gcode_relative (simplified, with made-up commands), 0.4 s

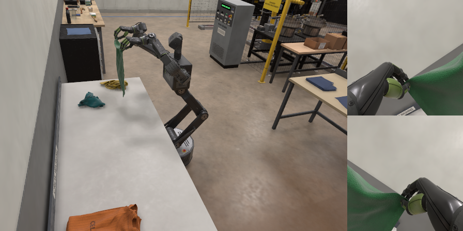R 513 -106 1382, 67 0 -74, 74 -1 67, 2, tips 16 43 122, 22 60 126, 4 60 126, -12 53 122, -28 55 109. L 513 136 1381, 67 -1 -74, -74 1 -67, 0, tips 19 -45 122, 22 -61 126, 4 -57 124, -12 -54 122, -28 -55 109. Base. Camera 803 1807 2001, -33 -75 -58, -93 35 8

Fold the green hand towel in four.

T1 G91 G1 X-0.1 Y-3.4 Z-0.2 A0.1 B0.2 C0.0 S0.0
T2 G91 G1 X0.1 Y-3.1 Z0.0 A0.2 B0.0 C0.0 S0.0
M100 (base) -1.0 26.6 0.0
